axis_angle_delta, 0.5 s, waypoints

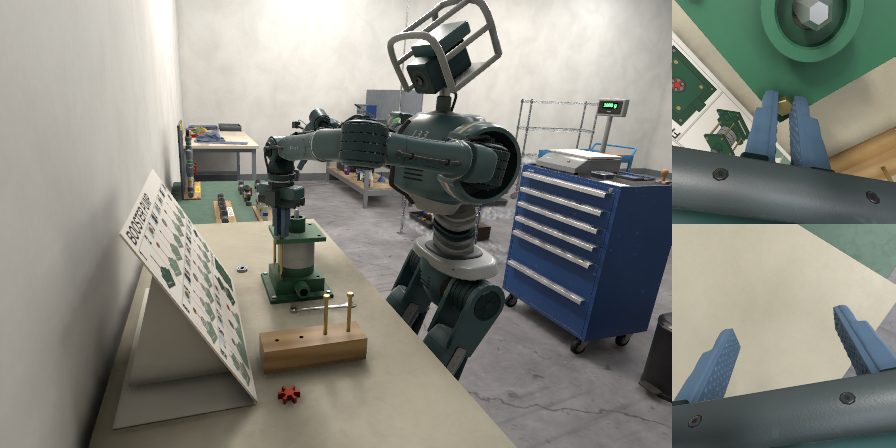R 316 -516 254, 35 -35 -87, -71 -71 0, 79. L 454 0 182, -1 0 -100, -67 74 1, 12. Base. Camera 638 1021 523, -29 -91 -29, -95 29 4

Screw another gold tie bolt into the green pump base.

right position: 0.0 0.0 0.0; rotation: -0.65 -0.76 0.03 0.2
left position: 0.1 0.1 0.1; rotation: -0.01 0.00 -1.00 60.0; gripper: 0.0
